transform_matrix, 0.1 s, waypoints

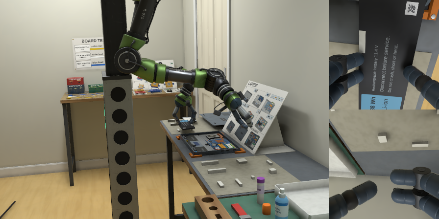R 350 -379 971, 49 -29 -82, 16 96 -24, 13, tips 0 -16 129, 12 15 131, -12 15 130. L 234 206 866, 6 2 -100, -100 0 -6, 46, tips 0 32 145, 12 -32 147, -12 -32 147. Base. Camera -183 -1628 1327, 16 97 -20, 98 -17 -4
right matrix: -0.856 0.161 0.490 0.350 0.012 0.956 -0.293 -0.379 -0.516 -0.245 -0.821 0.971; gripper: 0.013; thumb: 0.000 -0.016 0.129; index: 0.012 0.015 0.131; middle: -0.012 0.015 0.130
left matrix: 0.000 -0.998 0.059 0.234 -1.000 0.001 0.015 0.206 -0.015 -0.059 -0.998 0.866; gripper: 0.046; thumb: 0.000 0.032 0.145; index: 0.012 -0.032 0.147; middle: -0.012 -0.032 0.147
base: 0.000 0.000 0.000

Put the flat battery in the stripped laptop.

right matrix: -0.858 0.152 0.490 0.350 0.006 0.958 -0.287 -0.379 -0.513 -0.244 -0.823 0.971; gripper: 0.014
left matrix: -0.003 -1.000 0.009 0.243 -1.000 0.003 -0.002 0.083 0.002 -0.009 -1.000 0.866; gripper: 0.032; thumb: 0.000 0.015 0.140; index: 0.012 -0.018 0.144; middle: -0.012 -0.018 0.144
